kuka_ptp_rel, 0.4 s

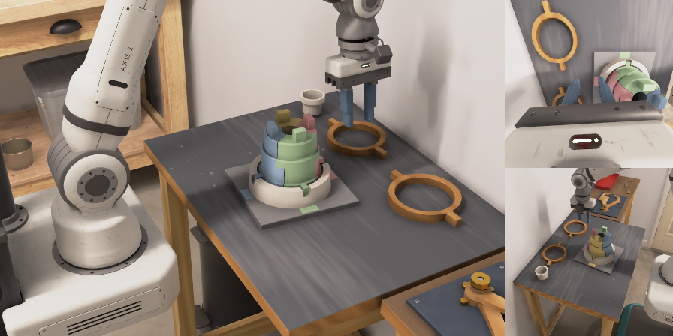R joints 3 18 103 -9 59 93, 553 -56 161, 0 -14 -99, -100 2 0, 34. Torso joints 442. Camera -164 -1023 832, 38 74 -55, 89 -46 -1

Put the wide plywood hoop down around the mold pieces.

PTP_REL {A1 -0.89, A2 12.09, A3 -8.52, A4 -5.68, A5 -3.67, A6 2.13}
